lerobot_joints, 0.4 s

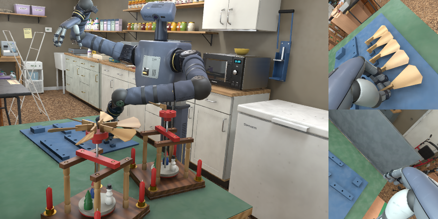R joints 115 56 -70 115 88 -102 57, 461 -229 412, 0 0 -100, 100 0 0, 96, tips 15 -12 123, 21 106 124, 4 106 125, -13 107 122, -28 104 102. L joints 72 45 -88 94 108 -58 -57, 490 120 37, -1 0 -100, 10 99 0, 2, tips 15 -37 125, 24 -54 126, 6 -54 126, -10 -41 66, -21 -40 59. Torso joints 699. Base. Camera 1236 1057 466, -74 -63 -24, -66 75 5
{"right_j1.pos": 114.5, "right_j2.pos": 56.0, "right_j3.pos": -69.9, "right_j4.pos": 114.7, "right_j5.pos": 87.7, "right_j6.pos": -101.7, "right_j7.pos": 57.3, "right_grip.pos": 100, "right_thumb_x.pos": 15.0, "right_thumb_y.pos": -12.0, "right_thumb_z.pos": 123.1, "right_index_x.pos": 21.1, "right_index_y.pos": 105.7, "right_index_z.pos": 124.2, "right_middle_x.pos": 4.0, "right_middle_y.pos": 106.3, "right_middle_z.pos": 125.3, "right_ring_x.pos": -12.5, "right_ring_y.pos": 106.7, "right_ring_z.pos": 121.6, "right_little_x.pos": -28.1, "right_little_y.pos": 104.4, "right_little_z.pos": 102.2, "left_j1.pos": 72.3, "left_j2.pos": 45.0, "left_j3.pos": -87.5, "left_j4.pos": 94.4, "left_j5.pos": 107.7, "left_j6.pos": -57.5, "left_j7.pos": -57.1, "left_grip.pos": 2, "left_thumb_x.pos": 14.6, "left_thumb_y.pos": -37.2, "left_thumb_z.pos": 124.6, "left_index_x.pos": 23.5, "left_index_y.pos": -53.5, "left_index_z.pos": 125.6, "left_middle_x.pos": 6.3, "left_middle_y.pos": -54.4, "left_middle_z.pos": 125.7, "left_ring_x.pos": -9.8, "left_ring_y.pos": -40.8, "left_ring_z.pos": 65.6, "left_little_x.pos": -21.2, "left_little_y.pos": -39.6, "left_little_z.pos": 59.2, "t1.pos": 699.3, "forward.pos": 0.0, "left.pos": 0.0, "turn_left.pos": 0.0}

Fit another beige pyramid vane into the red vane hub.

{"right_j1.pos": 114.5, "right_j2.pos": 56.0, "right_j3.pos": -69.9, "right_j4.pos": 114.7, "right_j5.pos": 87.7, "right_j6.pos": -101.7, "right_j7.pos": 57.3, "right_grip.pos": 100, "right_thumb_x.pos": 14.9, "right_thumb_y.pos": -12.0, "right_thumb_z.pos": 123.1, "right_index_x.pos": 21.1, "right_index_y.pos": 105.6, "right_index_z.pos": 124.3, "right_middle_x.pos": 3.9, "right_middle_y.pos": 106.3, "right_middle_z.pos": 125.3, "right_ring_x.pos": -12.6, "right_ring_y.pos": 106.7, "right_ring_z.pos": 121.6, "right_little_x.pos": -28.2, "right_little_y.pos": 104.3, "right_little_z.pos": 102.2, "left_j1.pos": 73.9, "left_j2.pos": 45.9, "left_j3.pos": -86.4, "left_j4.pos": 96.0, "left_j5.pos": 108.2, "left_j6.pos": -59.1, "left_j7.pos": -55.4, "left_grip.pos": 0, "left_thumb_x.pos": 16.8, "left_thumb_y.pos": -53.6, "left_thumb_z.pos": 118.7, "left_index_x.pos": 21.7, "left_index_y.pos": -45.6, "left_index_z.pos": 122.7, "left_middle_x.pos": 6.0, "left_middle_y.pos": -47.7, "left_middle_z.pos": 122.1, "left_ring_x.pos": -9.8, "left_ring_y.pos": -40.8, "left_ring_z.pos": 61.3, "left_little_x.pos": -20.3, "left_little_y.pos": -40.6, "left_little_z.pos": 55.1, "t1.pos": 699.3, "forward.pos": 0.0, "left.pos": 0.0, "turn_left.pos": 0.0}
